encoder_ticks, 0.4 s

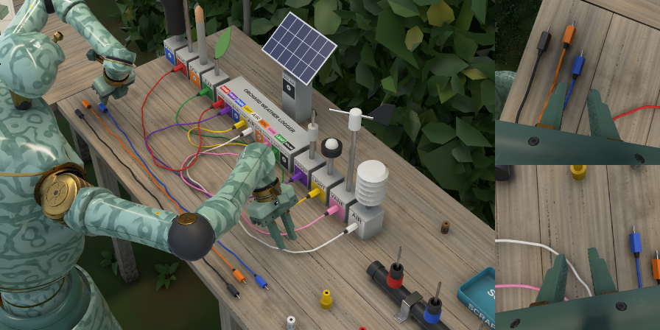R joints 134 67 -127 106 -143 112 -98, 502 -482 916, 6 -46 -88, -99 -14 0, 27. L joints 125 37 -113 124 -125 125 -44, 410 230 917, -6 46 -88, 99 12 0, 27. Torso joints 219. Base. Camera -172 -1373 2279, 38 59 -71, 82 -57 -3
3575,2809,600,3254,426,3323,931,27,3468,2465,766,3460,625,3473,1543,27,219,0,0,2048

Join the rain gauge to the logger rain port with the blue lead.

3573,2809,600,3251,427,3319,930,27,3467,2461,766,3457,626,3474,1542,27,219,-28,55,1987
